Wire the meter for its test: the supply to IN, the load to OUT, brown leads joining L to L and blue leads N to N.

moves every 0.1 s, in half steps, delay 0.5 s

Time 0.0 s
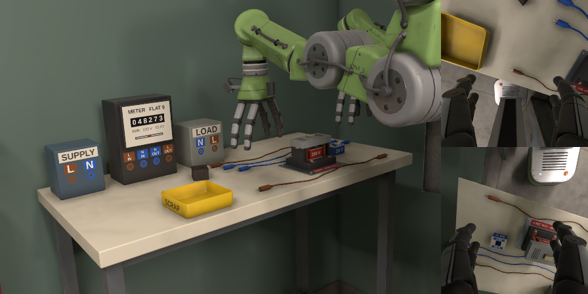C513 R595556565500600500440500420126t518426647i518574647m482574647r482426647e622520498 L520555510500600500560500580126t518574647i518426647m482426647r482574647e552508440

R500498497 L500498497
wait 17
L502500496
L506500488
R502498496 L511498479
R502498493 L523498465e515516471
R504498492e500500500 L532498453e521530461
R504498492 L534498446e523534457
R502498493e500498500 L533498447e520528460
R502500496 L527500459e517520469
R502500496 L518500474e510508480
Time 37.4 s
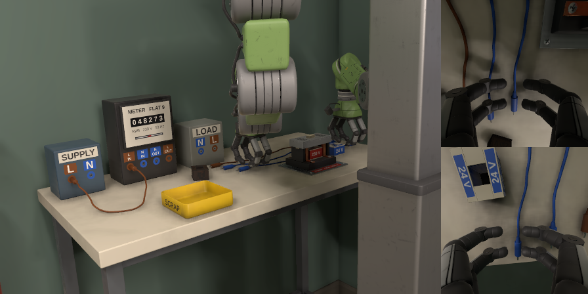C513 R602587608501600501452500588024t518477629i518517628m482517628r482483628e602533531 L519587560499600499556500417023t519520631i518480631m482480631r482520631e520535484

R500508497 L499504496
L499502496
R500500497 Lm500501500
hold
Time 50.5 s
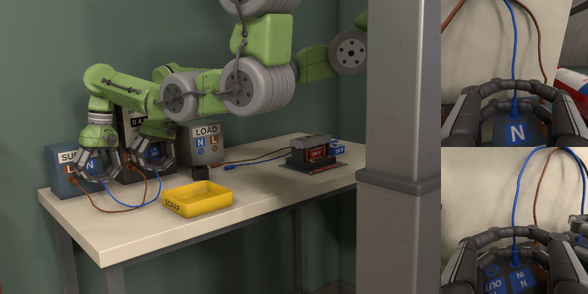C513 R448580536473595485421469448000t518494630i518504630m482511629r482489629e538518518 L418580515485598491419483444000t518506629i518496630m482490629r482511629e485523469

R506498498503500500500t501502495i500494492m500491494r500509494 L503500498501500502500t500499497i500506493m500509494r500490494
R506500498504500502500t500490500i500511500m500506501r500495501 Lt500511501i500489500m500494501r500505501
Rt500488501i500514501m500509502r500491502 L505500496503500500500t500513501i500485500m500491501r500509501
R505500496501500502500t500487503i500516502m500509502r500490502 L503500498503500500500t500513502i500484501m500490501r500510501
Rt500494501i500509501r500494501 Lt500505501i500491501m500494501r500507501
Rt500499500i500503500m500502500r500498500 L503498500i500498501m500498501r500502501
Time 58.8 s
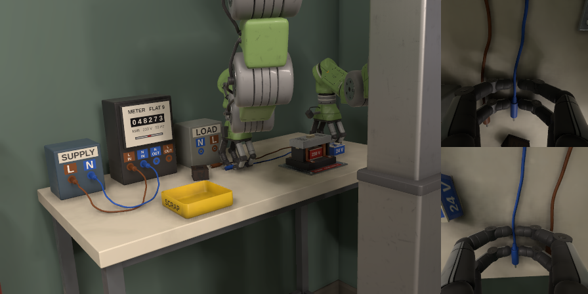C513 R588590619501600500446500584001t518490631i518507631m482513631r482486631e596533542 L509590566499600500557500418003t518510631i518491631m482486631r482514631e516535489

R499496498t500522480i500468468m500469473r500531473 L499500496t500484486i500525479m500525482r500475482
R499490498i500469470m500470475r500531474 L499494496t500478480i500532469m500531474r500469473
R499478498t500521482i500469471r500530475 L500482497t500479482i500530471r500470475
R500470497t500519484i500471473r500530476 L500470497t500480484i500529474m500530477
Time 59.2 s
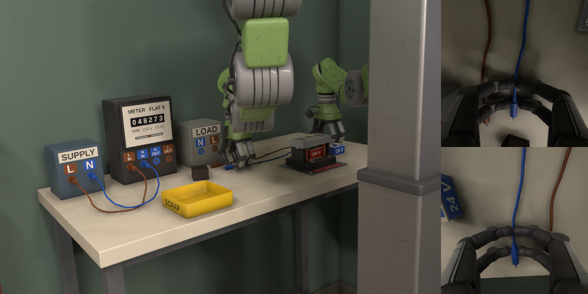C513 R588590619500600500446500584000t518491632i518507632m482513631r482486631e596533542 L509590566499600500557500418000t518508632i518493632m482486631r482514631e516535489

R500464497 L500464497500502500500r500471477
R500462497 L500462497
R499468496 L499470498
R499478496 L499478498
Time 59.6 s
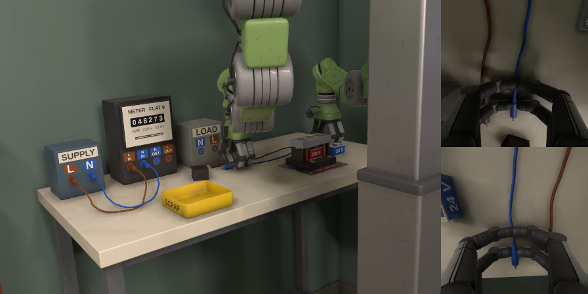C513 R588589619500600500447500585000t518495629i518503629m482511629r482489629e596532542 L509590566499600499557500418000t518506629i518496629m482489628r482510628e516535489

R500488497
L500494497
L499498496
hold
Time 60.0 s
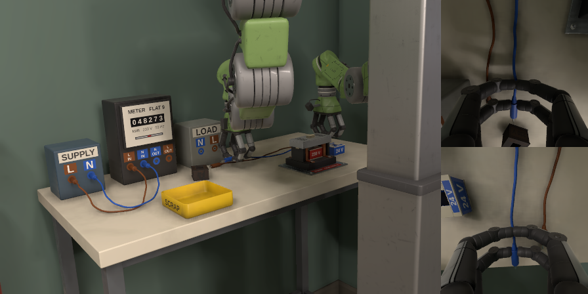C513 R588582619500600501447500585000t518494629i518503629m482510629r482489629e596530542 L509582566499600500556500417000t518506629i518496629m482489629r482510629e516533490

hold
hold
hold
hold
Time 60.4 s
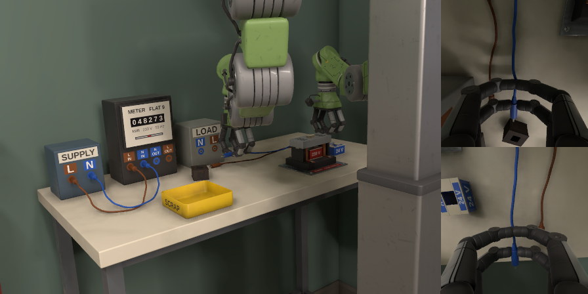C513 R588580619500600500447500585000t518494629i518503629m482510629r482489629e596529542 L509581565499600499556500417000t518506629i518496629m482489629r482510629e516532490

hold
Rm500470476
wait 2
Rt501521483
hold
Ri500470471
